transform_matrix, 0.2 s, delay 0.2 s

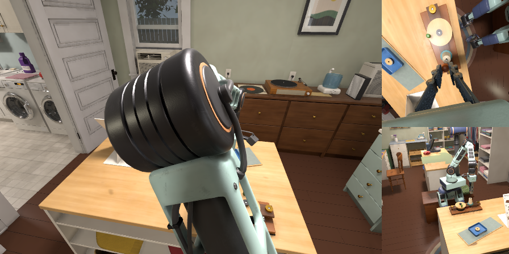R 459 4 219, 0 0 -100, -97 24 0, 21. Base. Camera 9 131 685, 85 -4 -52, -4 -100 0
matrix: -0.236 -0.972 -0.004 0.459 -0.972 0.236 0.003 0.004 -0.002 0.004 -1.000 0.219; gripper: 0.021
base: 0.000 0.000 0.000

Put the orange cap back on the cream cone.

matrix: -0.219 -0.976 -0.015 0.454 -0.976 0.219 0.002 0.004 0.002 0.015 -1.000 0.211; gripper: 0.012
